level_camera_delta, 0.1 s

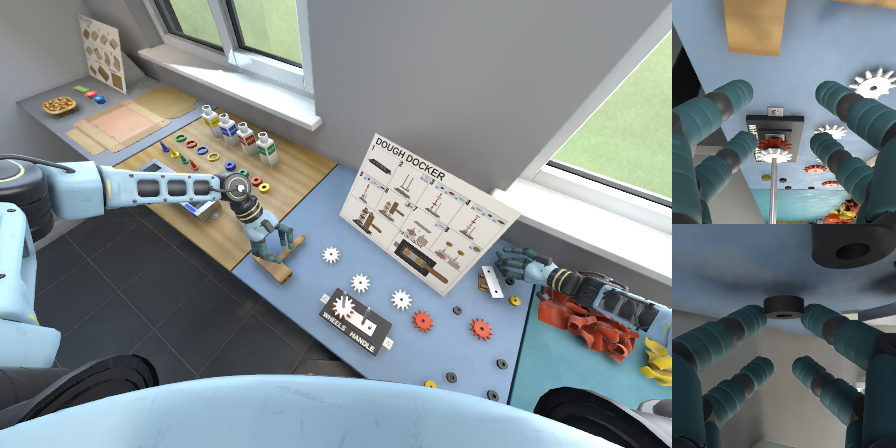R 525 669 330, -35 59 73, -90 0 -44, 19, tips 19 -17 130, 19 18 131, -19 13 130, -19 -15 130. L -156 583 308, 35 91 -24, 55 0 83, 35, tips 18 26 131, 19 -26 131, -19 -25 131, -19 25 131. Base. Camera 703, 0 83 56, 100 0 0

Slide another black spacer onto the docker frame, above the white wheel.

R478471477501485500485t500501500i500497499m500500500r500500500 L500500500500500500499t500500500i500500500m500500500r500501501 B500500500
